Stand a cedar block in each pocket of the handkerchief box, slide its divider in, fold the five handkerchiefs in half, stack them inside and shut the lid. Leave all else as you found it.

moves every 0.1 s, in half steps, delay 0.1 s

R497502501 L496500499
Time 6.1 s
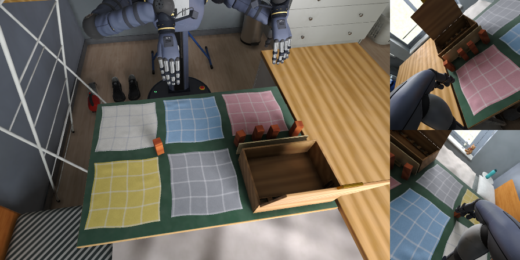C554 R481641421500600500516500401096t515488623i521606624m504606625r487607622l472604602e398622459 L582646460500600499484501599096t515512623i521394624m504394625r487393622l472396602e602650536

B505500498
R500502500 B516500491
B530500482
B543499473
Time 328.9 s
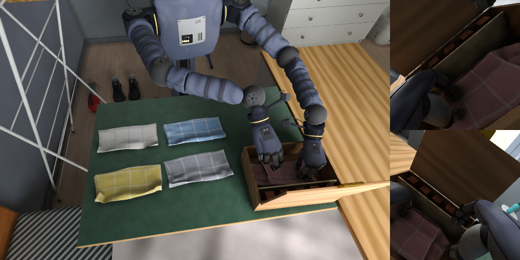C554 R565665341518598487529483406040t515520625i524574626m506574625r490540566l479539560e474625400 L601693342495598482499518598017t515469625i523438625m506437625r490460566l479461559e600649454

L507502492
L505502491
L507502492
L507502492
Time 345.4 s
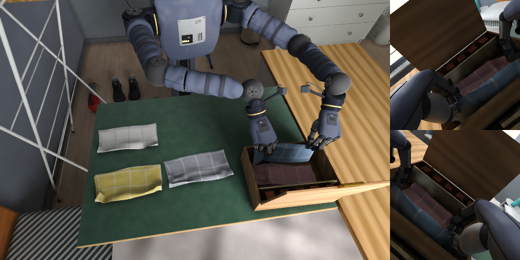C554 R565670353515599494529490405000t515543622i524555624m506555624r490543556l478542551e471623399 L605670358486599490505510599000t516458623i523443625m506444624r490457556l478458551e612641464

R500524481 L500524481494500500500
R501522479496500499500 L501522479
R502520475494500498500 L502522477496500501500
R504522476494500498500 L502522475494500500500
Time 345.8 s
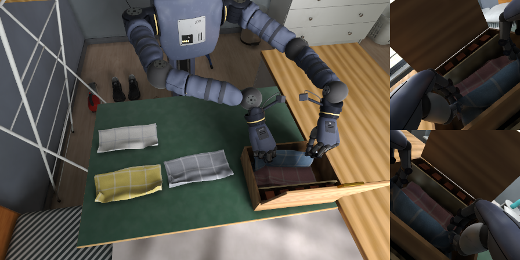C554 R565676349516598491529486405000t515543622i524555624m506554624r490543556l478542551e472627399 L606675354486598487505514599000t516458623i523443625m506444624r490457556l478458551e609644462

R503526473494500498500e513526505 L501526473494500500500
R504528472492500497500e513532507 L501526473494500500500
R504528472492500497500e514524507 L501526473492500499500
R503524473492500497500 L503524473492500499500
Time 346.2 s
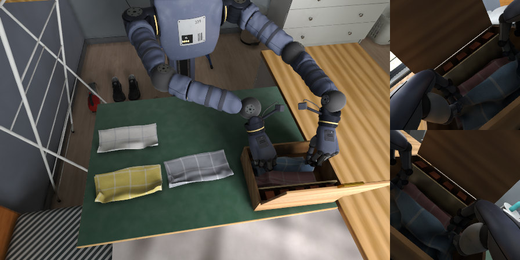C554 R566681343518597487529482406000t515543622i524555624m506554624r490543556l478542551e474632401 L606681348486597483505518598000t516458623i523443625m506444624r490457556l478458551e605646458

R504520478492500497500 L502522477494500500500
R502516482494500498500 L501516479494500500500
R501514485496500499500 L501514485
R500510487496500499500 L501510490496500501500
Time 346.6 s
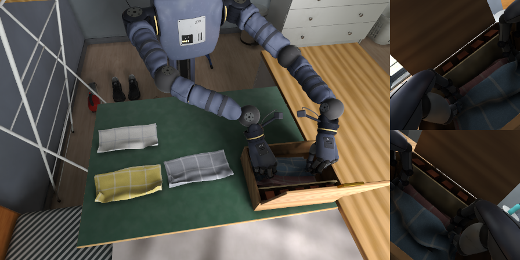C554 R567685338519597483529477407000t515543622i524555624m506554624r490543556l478542551e477634402 L607685343486597478505523597000t516458623i523443625m506444624r490457556l478458551e601647454

R500506494 L502506494
hold
hold
hold
hold
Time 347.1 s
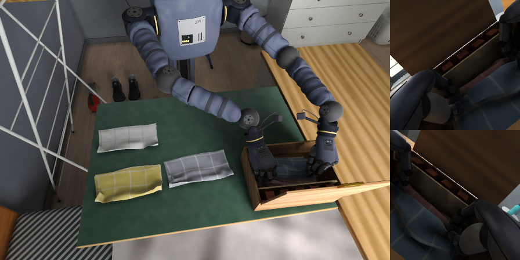C554 R567687337520596481529476407000t515543622i524555624m506554624r490543556l478542551e478636403 L607686342486596476505525597000t516458623i523443625m506444624r490457556l478458551e599648453

R501498498 L501498498
R500498494498500499500
R501496490 L499496496
R500496489 L501496496498500499500
R500496489498500499500 L502496494
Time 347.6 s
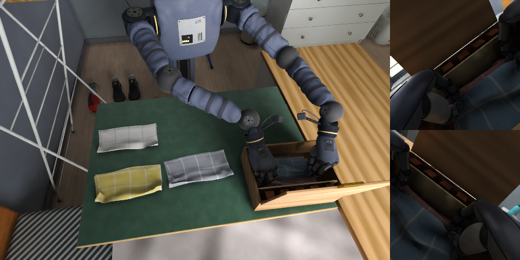C554 R567686335520596481529475407000t515543622i524555624m506554624r490543556l478542551e478635403 L607686341486596476505525597000t516458623i523443625m506444624r490457556l478458551e599647452

R500496489 L503498497
R501498492 L499496496
R499498491 L499496496498500499500
hold
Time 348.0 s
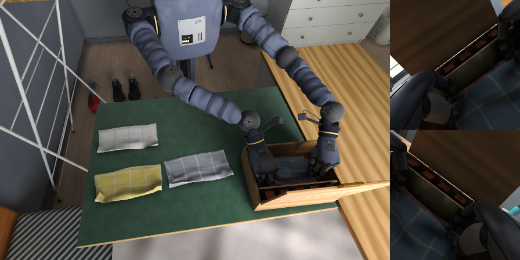C554 R567685333520596480529474408000t515543622i524555624m506554624r490543556l478542551e480635404 L607685340486596476505525597000t516458623i523443625m506444624r490457556l478458551e598647451

hold
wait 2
Rt501509497i498494498m499496498r500500501l501500501 Lt501488495i499508497m499506497r500500501l501500501
R499500502t501500500i499500500m500502500r500498503l501498503 L499500502t500499499i500502499m500500499r500501502l501501504
Rt500490502i500507501m500508501r500499505l501497505 Lt499509501i500495500m500494501r500501505l501502506
